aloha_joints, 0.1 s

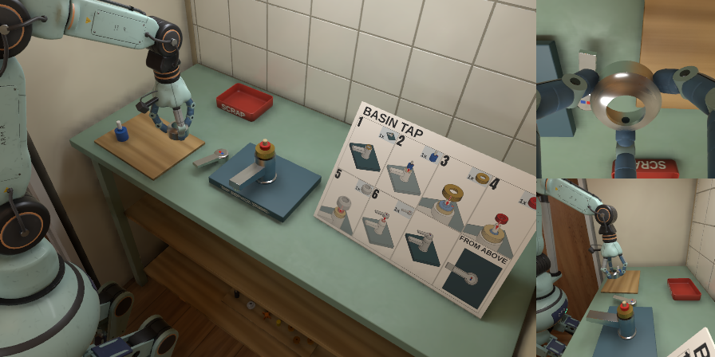R joints 3 1 109 -1 59 -63, 398 -23 129, 1 -2 -100, 49 87 -1, 47, tips 0 -32 146, 27 17 146, -27 15 146. Torso joints 143. Base. Camera -186 -751 823, 58 43 -69, 60 -80 0
[0.050, 0.016, 1.894, -0.009, 1.021, -1.103, 0.33, 0.000, -0.032, 0.146, 0.027, 0.017, 0.146, -0.027, 0.015, 0.146, 0.143, 0.000, 0.000, 0.000]

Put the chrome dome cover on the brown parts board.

[-0.058, 0.016, 1.988, -0.027, 0.931, -0.986, 0.23, 0.000, 0.002, 0.129, -0.011, -0.008, 0.120, 0.011, -0.006, 0.120, 0.143, 0.000, 0.000, 0.000]
